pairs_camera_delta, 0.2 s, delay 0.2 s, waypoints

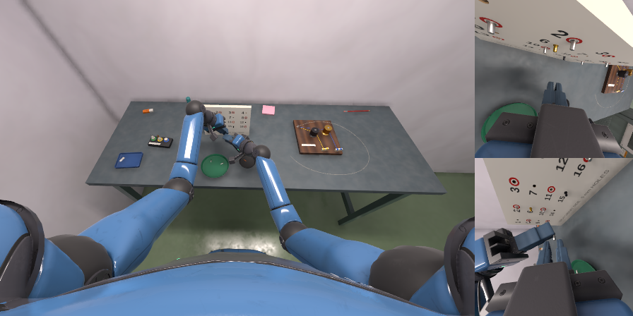R -50 -96 847, -65 -36 67, 47 50 73, 14. L -60 -132 866, 45 24 86, 88 -24 -40, 4. Camera 759, 0 -55 -83

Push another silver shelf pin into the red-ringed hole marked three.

R: position x=-6 y=-3 z=+9 rotation rx=+0.5 ry=+0.2 rz=+0.2 | L: position x=+0 y=+0 z=+0 grip=-4
